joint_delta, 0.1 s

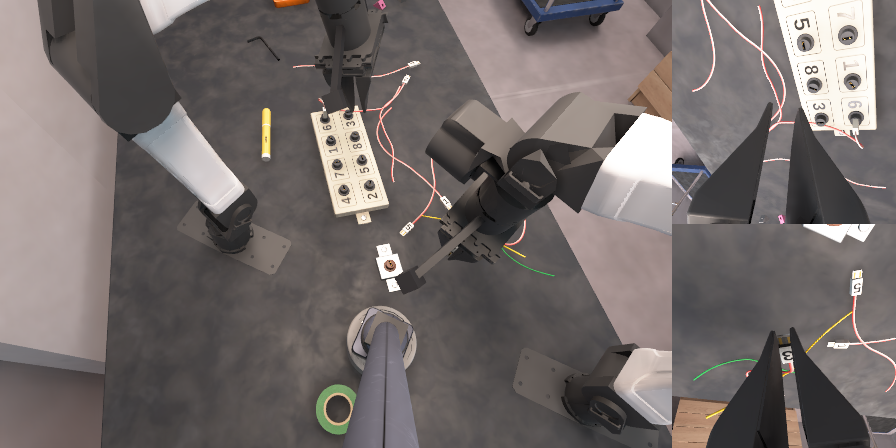R joints 71 -4 111 68 101 88, 141 -37 105, 21 2 -98, 29 95 8, 10. L joints 19 -9 103 72 81 32, 280 171 167, 18 -22 -96, -17 95 -25, 17. Camera -105 25 593, 40 19 -90, 43 -90 0

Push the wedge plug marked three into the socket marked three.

R475459425545468398490 L488512470531415443500
